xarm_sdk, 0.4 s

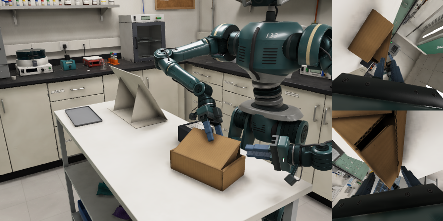R 450 47 110, 35 60 -72, -87 -6 -48, 73. L 469 198 123, 26 -96 -14, 40 -2 92, 18. Base. Camera 1242 634 555, -65 -69 -32, -73 69 -3
right.set_servo_cartesian([449.9, 47.0, 110.3, -146.2, 30.4, -67.2])
right.set_gripper_position(562)
left.set_servo_cartesian([469.0, 198.0, 122.7, 98.5, 22.0, 18.5])
left.set_gripper_position(138)
base.move(0.0, 0.0, 0.0)

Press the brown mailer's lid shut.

right.set_servo_cartesian([436.1, 45.8, 98.6, -156.5, 32.6, -72.5])
right.set_gripper_position(558)
left.set_servo_cartesian([464.6, 213.1, 129.2, 98.4, 22.0, 18.3])
base.move(-0.1, 0.0, 0.0)
